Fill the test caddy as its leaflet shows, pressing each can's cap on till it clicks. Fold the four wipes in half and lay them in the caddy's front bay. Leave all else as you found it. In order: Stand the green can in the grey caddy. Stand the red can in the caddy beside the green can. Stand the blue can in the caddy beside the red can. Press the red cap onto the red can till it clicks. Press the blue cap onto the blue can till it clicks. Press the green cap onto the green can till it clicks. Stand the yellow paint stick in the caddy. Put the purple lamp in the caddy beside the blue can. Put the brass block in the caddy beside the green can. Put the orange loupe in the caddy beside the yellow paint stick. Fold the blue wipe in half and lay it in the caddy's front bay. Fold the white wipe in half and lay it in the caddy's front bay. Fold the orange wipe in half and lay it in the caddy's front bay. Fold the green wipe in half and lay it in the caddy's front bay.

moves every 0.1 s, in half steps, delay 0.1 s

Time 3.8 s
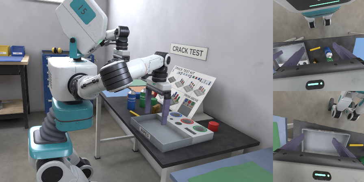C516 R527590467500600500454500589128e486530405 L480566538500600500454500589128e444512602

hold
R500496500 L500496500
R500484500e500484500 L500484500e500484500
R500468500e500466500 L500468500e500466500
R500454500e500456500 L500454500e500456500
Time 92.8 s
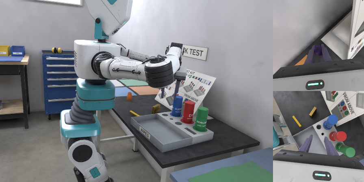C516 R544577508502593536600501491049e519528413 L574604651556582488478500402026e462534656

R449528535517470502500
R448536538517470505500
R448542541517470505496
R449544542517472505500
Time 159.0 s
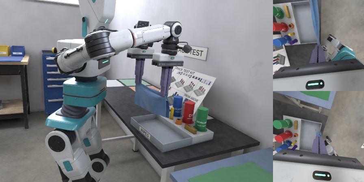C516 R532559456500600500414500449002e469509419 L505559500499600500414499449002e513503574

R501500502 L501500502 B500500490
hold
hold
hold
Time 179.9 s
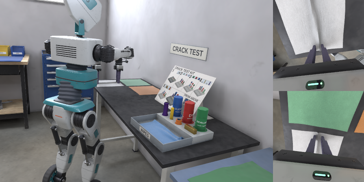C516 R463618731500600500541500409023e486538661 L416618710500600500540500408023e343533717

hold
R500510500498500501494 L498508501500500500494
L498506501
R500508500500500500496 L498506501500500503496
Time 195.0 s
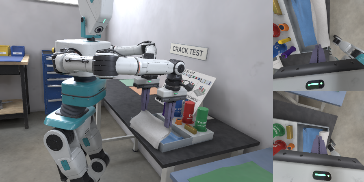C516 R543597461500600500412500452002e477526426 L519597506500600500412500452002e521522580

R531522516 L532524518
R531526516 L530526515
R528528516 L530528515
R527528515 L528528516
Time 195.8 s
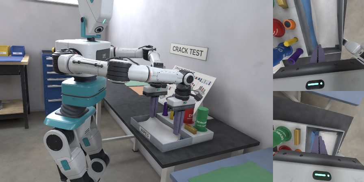C516 R556609468500600500412500452002e487533439 L531609513500600500412500452002e523529586

R517526509 L517526509
R513520507 L513520507
R509512505 L509514505
R502506503
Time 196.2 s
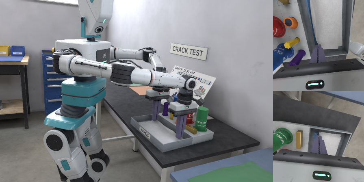C516 R559614470500600500412500452002e489536443 L534614514500600500412500452002e523532587

R500502500
L500502500
L500502500
hold
hold
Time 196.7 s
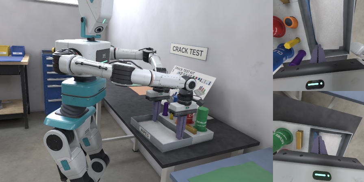C516 R559614470500600500412500452002e489536443 L534614514500600500412500452002e523532587

R503500500500502500520 L501500502500500500520
R504502502 L504500502
R505502503 L504500502
R505500503 L505500503
R505498503 L505498503
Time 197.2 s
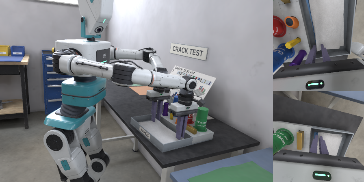C516 R560614470500600500412500452022e490536444 L535614515500600500412500452022e523532588

R505494503 L504494502
R502484503 L503484500
R500472500 L500472500
R499458498 L498458501
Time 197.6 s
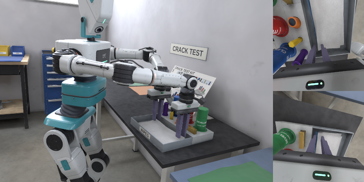C516 R561611471500600500412500452022e490535445 L536610515500600500412500452022e523530588

R500446500500500500505 L500446500498500501505
R500438500 L500438500
R500434500501500502511 L500434500500500500511
R500432500 L500434500
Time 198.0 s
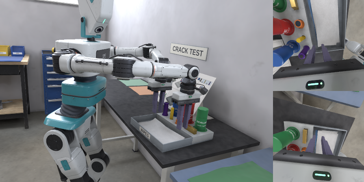C516 R561597470500600500412500452033e490529445 L536597515500600499412500452033e523524589

R498432501500500500507 L500434500501500502507
R497438502500502500500 L502438506501502502500
R495446504500506500500 L505446509500506500500
R492458509498512501500 L509458518500510500500
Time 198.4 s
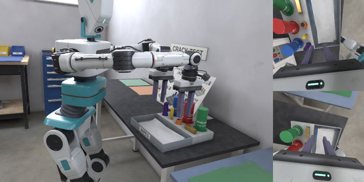C516 R560584471500600501411501454040e489522445 L536584516500600500411500454040e521517590

R487468516498516501500 L513466526500516500500
R482476519500520500500 L515474532500520500500
R479478519500522500504 L514480534500522500504
R479480522500522500500e493482495 L516482533500522500500
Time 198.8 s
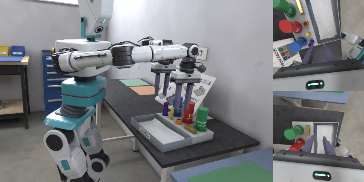C516 R556577475500600500405500468040e488519444 L539577523500600499406500467040e521515596

R480482523501522502505e493480498 L519482534501522502505
R480482523501522502500 L520482535503522500500
R479482524500522500500 L519482534502522499500
R477482526500522500500 L518482532500522500500
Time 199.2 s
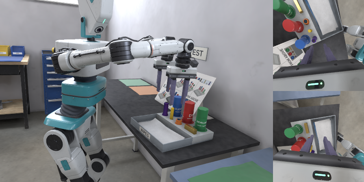C516 R552573480500600500401500484045e486515443 L543573530500600500401500484045e521515602

R478482527500522500500 L518482529500524500500
R479482529501524502500 L519482528500524500500
R479480529501524502504 L518482529500522500504
R478482530500522500500 L518482529500522500500
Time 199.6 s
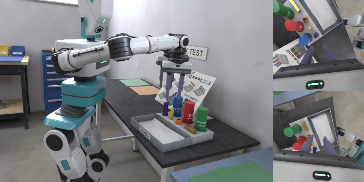C516 R547569486500600500400500502045e486512444 L547569537500600500400500502045e520514606

R478482530500520500500 L518482526500522500500
R480484526500520500500 L517482525500520500500
R485486522501518502500 L515486519502516499500
R488490517501512502500 L511490514502512499500
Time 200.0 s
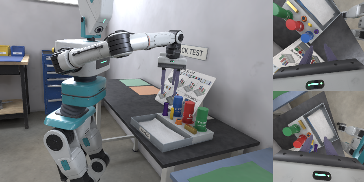C516 R543566492500600500402500518049e485509445 L551566542500600500401500517049e520513609

R491492512500508500500 L507492509500508500500
R495496507 L504496505500504500500
hold
L500500500
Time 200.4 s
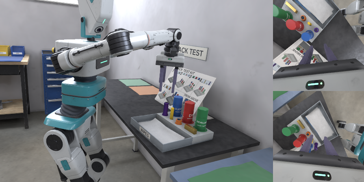C516 R541565494500600500402500521049e485508445 L552565544500600500402500521049e520513609

hold
B499500500
B495500496
L500500500 B486500490
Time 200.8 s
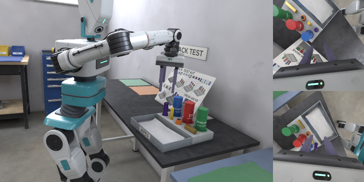C516 R541565493500600500402500521049e484508445 L552565543500600500402500521049e519513609

B476500483
B467501476
R497498500500502500500 L496498498 B459501470
Le499494498 B452502465
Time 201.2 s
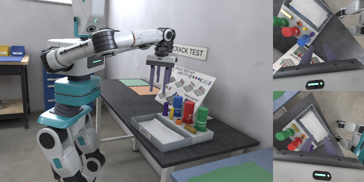C516 R524565488500600500404500529049e464508444 L538565537500600500404500528049e510513605

R497498500 B446502460
B440502456
B436502453
B434503452
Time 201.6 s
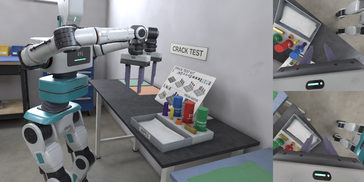C516 R491565482500600500409500541049e425508446 L511565529500600500408500540049e493512600

L500500500 B433504451
B433504451
R500500500 B435503452
B439502454
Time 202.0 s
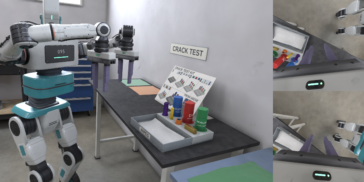C516 R453564481500600500416500555049e383508455 L480565524500600500416500554049e473512597

B443502458
B449502462
B455502467
B463501473
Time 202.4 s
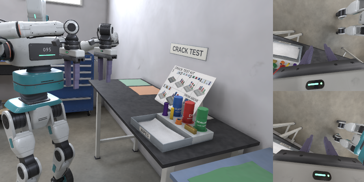C516 R423564484500600500423500564049e350508467 L455564523500600500423500563049e457512597

R503502500 L503502500 B472500479
B481500486
L503502500 B491500493
B498500501
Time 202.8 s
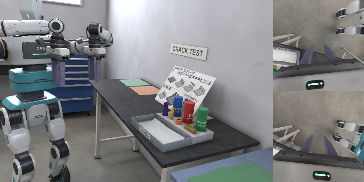C516 R411564486500600500427500568049e338508472 L445564524500600500426500567049e450513597

B501500509
B500500517
B500500526
R501498504500498500500 L501498502 B499500535
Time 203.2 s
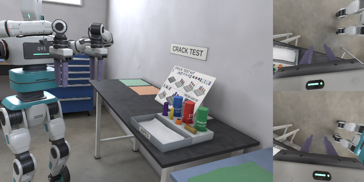C516 R417565490500600500423500564049e344508473 L449565530500600500422500563049e450513603

B499500542
L501500502 B500500549
R501500502 L500500503 B500500556
B500500562
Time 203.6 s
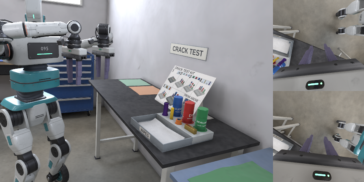C516 R430565504500600500414500551049e361508476 L456565548500600500414500551049e446513621

B500500568
B500500572
B500500575
B500500578
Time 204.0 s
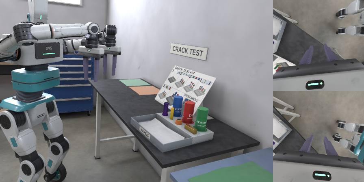C516 R446565528500600500405499531049e385508486 L462565576500600500405500531049e436513645

B500500580
B500500580
L498500501 B500500580
B500500579
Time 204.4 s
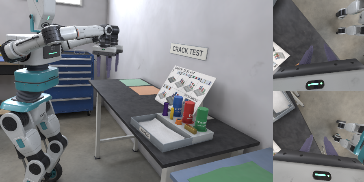C516 R457565558499600500400499507049e408508502 L460565609500600500400500507049e418513670

B500500577
B500500574
B500500570
B500500565
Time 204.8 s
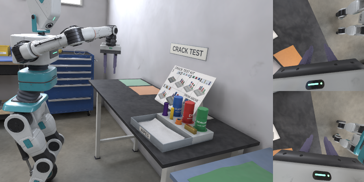C516 R460565588499600500401499484049e425508522 L452565638500600500401500484049e397513687

B500500560
L502500499 B500500553
B500500546
B500500539
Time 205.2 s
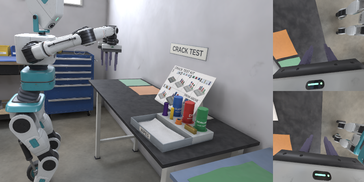C516 R458565609500600500405500468049e435508539 L442565657500600500405500467049e380513697

B500500531
R500500497 B500500522
L500500497 B500500514
L502500496
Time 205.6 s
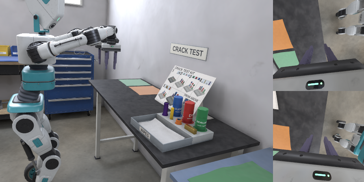C516 R456565618500600500408500461049e438508546 L436565665500600500408500460049e371513700

R502500499 B506500501
B516500500
B528500500
B539500500
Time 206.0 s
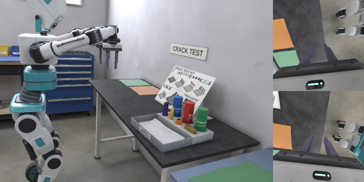C516 R462564621500600500408500461049e444508548 L442564667500600500408500460049e377513702

B548500501
B555500501
B560500500
B563500500
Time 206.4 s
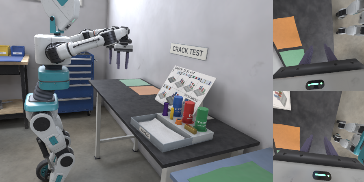C516 R484565630500600500408500461049e466508558 L464565677500600500408500460049e399513712

B564500501
B563500501
B560500501
B555500500
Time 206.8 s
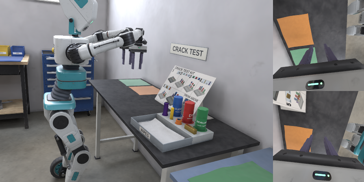C516 R510565642500600500408500460049e492508569 L490565688500600500408500460049e425513723

B548500500
B539500500
L497498500 B529500501
B518500500
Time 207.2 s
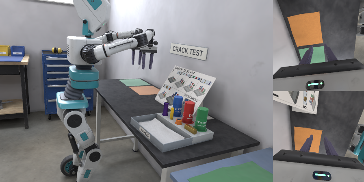C516 R527565649499600500408499460049e509508577 L506565696500600500408500460049e441513730

hold
hold
hold
hold
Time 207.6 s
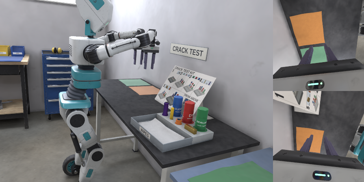C516 R527564649500600500408500460049e510508577 L507564696500600500408500460049e442513731

hold
hold
hold
R504514505 L504514505
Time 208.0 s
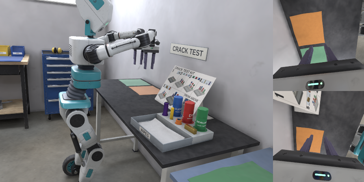C516 R528565649500600500408500460049e510508577 L507565696500600500408500460049e442513731

R510530510 L510530510
R517548515 L515548516
R520558520 L519558518
R522566521 L522566521
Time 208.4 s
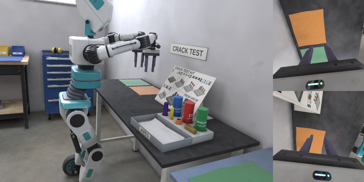C516 R531574652499600500408499460049e511513580 L510574699500600500408500460049e444517731

R524570524 L524570521
R524574524502498499500 L524574524
R526574523 L524574524
R526572523 L523572523
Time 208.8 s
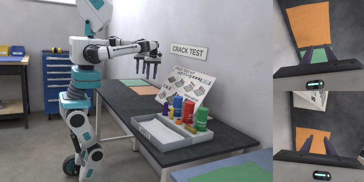C516 R536590657499600500409499460049e512522586 L516590704499600500408499460049e446525731

R524572524 L523572523
R523572523 L523574523
R520572520 L520572520
R513568513 L513566513502498499500
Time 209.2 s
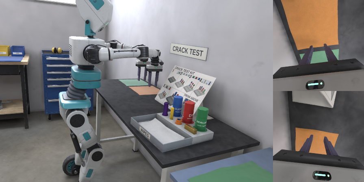C516 R541606662499600500409499460049e511531594 L520606709499600500408499460049e449534729

R507560505 L507560505
R503544500 L503546500
R501530502 L500530500
R500516500 L498516501
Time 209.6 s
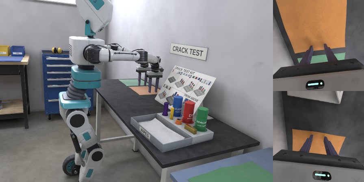C516 R542617663500600500409500460049e510537596 L521617710500600500409500459049e449539728

hold
hold
hold
hold
R500502500 L500502500
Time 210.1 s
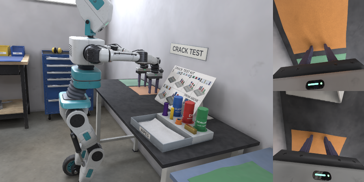C516 R542618663500600501409500460049e510537596 L521618710500600500409500459049e449539728

R500504500 L500504500
R500506500 L500506500
R498506501 L500506500
R498506501 L500508500
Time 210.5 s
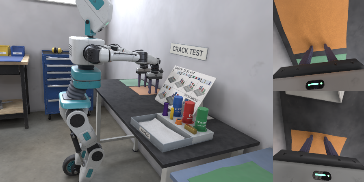C516 R542618663500600501409500460049e510537596 L521618710500600500409500459049e449539728

R500508500
hold
R498508501500498500494 L500508500500500500494
hold
R500508500500500500500
hold
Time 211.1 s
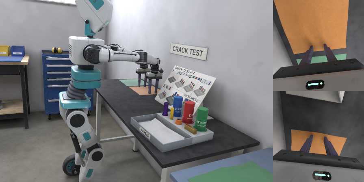C516 R542618663500600500409500459043e510537596 L521618710500600501409500459044e449540728

R501508502500500500493 L500508500498500501493
hold
R503508500500500500494 L500508500500500500494
hold
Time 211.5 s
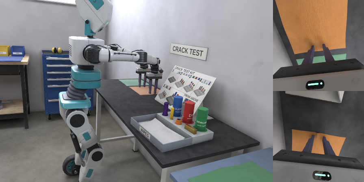C516 R542618663500600500409500459031e510537597 L521618710500600500409500459031e449540728

R503510500500500500493 L500510500500500500493
hold
R501510502500500500493 L501508502498500501493
hold
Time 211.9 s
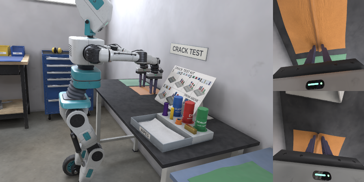C516 R542618663500600500409500459019e510538597 L521618710500600500409500459018e449540728

R502510499500500500493 L500510500500500500494
hold
R502508499500500500496 L500510500500500500495
hold
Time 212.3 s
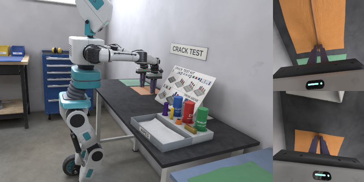C516 R542618663501600500409501459008e510537597 L521618710500600500409500459006e449540728

R500510500501500502497
L498508501
R499510498 L500508500498500501495
R499510498498500501500
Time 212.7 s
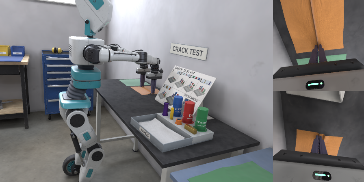C516 R542618663501600501409501459003e510537596 L521618710500600500409500459002e449540728

L501510502
hold
hold
L501508502
hold
hold
L501510502
hold
hold
hold
L501508502
hold
hold
L501510502
hold
hold
hold
hold
L501508502
hold
hold
L501510502
hold
hold
hold
hold
L501508502
hold
hold
L501510502
hold
hold
hold
hold
L501508502
hold
hold
L501510502
hold
hold
hold
hold
R499512498 L501508502
hold
R499510498 L501510502
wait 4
L501508502
hold
hold
L501510502
hold
hold
R499498498 L501498502
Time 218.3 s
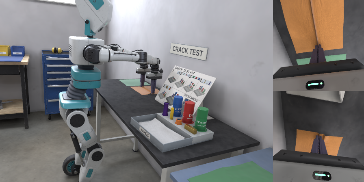C516 R542618663501600500409501459003e510537597 L521618710500600500409500459002e449540728

R498484497498500504500 L501484502
R500464497 L500464500
R500450500 L497448500502500499500
R500442500 L498440501
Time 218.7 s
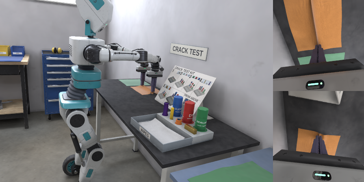C516 R542611663499600500409499459002e510534596 L521611710501600500409501459002e449536729

R500440500 L501440502
R500438500 L500438500
R499438498 L499438498
R499440496 L498440497
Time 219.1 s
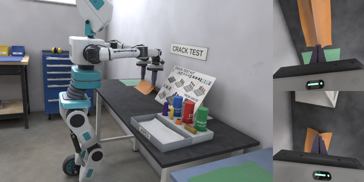C516 R542597663499600500409499459002e510527596 L521597710501600500409501459002e448530729

R499446493500498500500 L494446492500498500500
R496454485500496500500 L488454484500496500500
R493460478500494500500 L480462475500494503500
R489470470500490500500 L473470463500490503500
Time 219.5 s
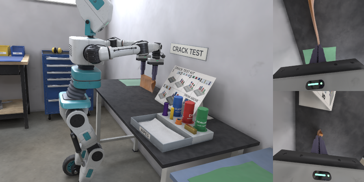C516 R541587660499600500410499456002e510521592 L519587706500600500410500456002e447525730

R486478463500486500500 L467476452500486500500
R484484457498486501500 L462482446500486500500
R484486454498486501500 L459488441498486501500
R483490452498484501500 L460490440498484501500
